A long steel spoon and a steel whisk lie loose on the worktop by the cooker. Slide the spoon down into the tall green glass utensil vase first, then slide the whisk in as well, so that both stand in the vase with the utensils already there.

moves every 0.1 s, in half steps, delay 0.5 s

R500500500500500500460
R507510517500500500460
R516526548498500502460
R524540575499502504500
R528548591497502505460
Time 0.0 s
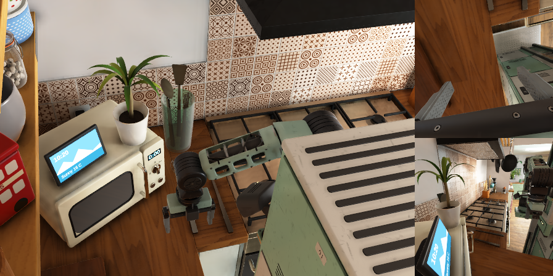C545 R501773434500600500596500526110e583696450

R529550595496502503480
R527548599496502501500
R525546597496500501500
R526546601496500501500
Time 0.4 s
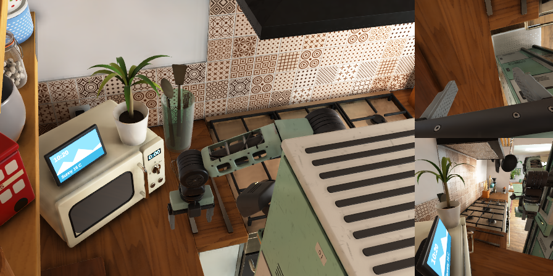C545 R503777441499600499596501526080e584695452

R524546602496500501500
R521544600496502501500
R522542602496500501500
R520540604496500499500
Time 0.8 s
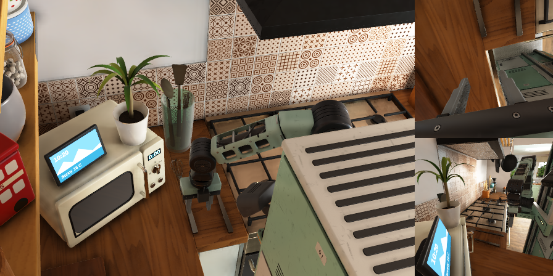C545 R509787461497600496597503525050e588694458

R518540604495500497500
R518540602495500497500
R518540602495498497500
R516540603495498497500
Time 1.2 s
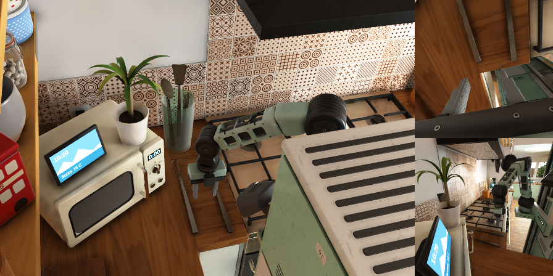C545 R513797482497600493597505524050e587696467

R514542605495500495500
R514544603495500495500
R511546587495498495500
R511548571495498497500
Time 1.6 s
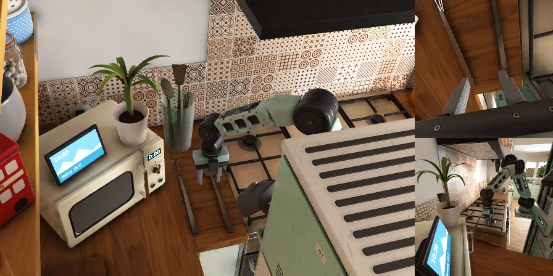C545 R517805504499599489597504525050e584701478

R507536543497498496500
R503516518500500498500
hold
hold
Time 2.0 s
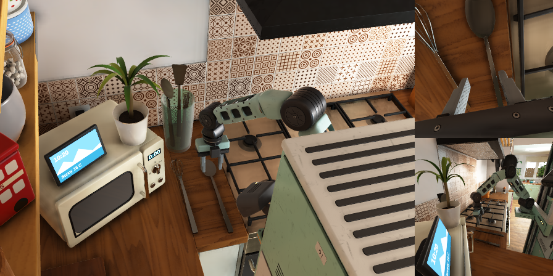C545 R520814526503599485597501525050e579710492

hold
hold
hold
R499496496
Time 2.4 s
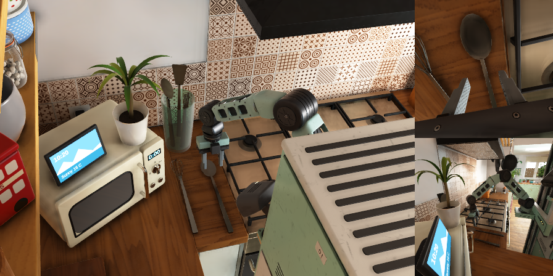C545 R521821534505598483596500526050e576718500

hold
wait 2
R501528496
R503558493
R503572491
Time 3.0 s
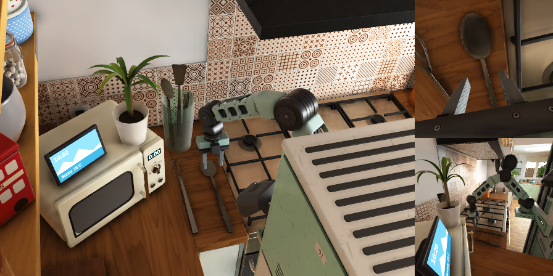C545 R521820534505599483597500526050e576718500

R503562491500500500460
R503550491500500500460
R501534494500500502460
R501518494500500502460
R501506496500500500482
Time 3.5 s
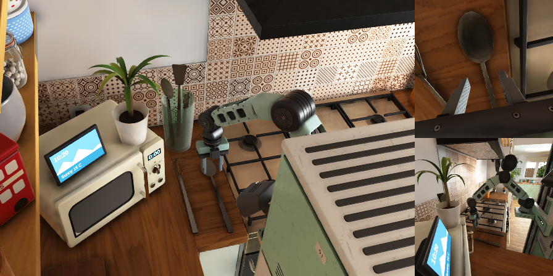C545 R521828533505598483597500526050e575720501

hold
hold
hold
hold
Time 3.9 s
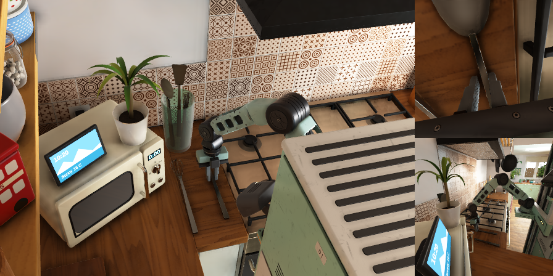C545 R521838532504598483597500526012e572725503

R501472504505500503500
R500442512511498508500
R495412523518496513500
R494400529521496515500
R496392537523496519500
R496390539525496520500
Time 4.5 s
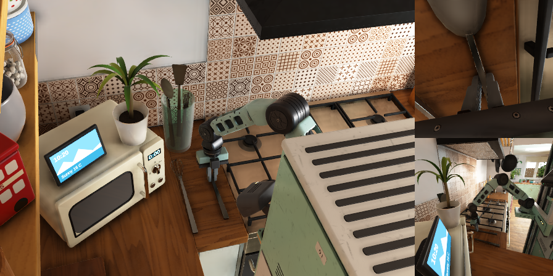C545 R521838532504598483596500526011e572725504

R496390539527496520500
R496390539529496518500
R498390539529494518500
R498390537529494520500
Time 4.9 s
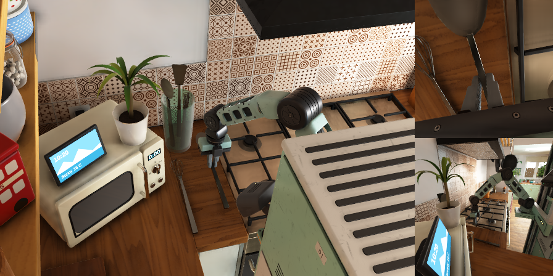C545 R520820537495600496596506529011e578715498

R500388536531494519500
R500388536531494519500
R500386538533494519500
R500388536533494519500
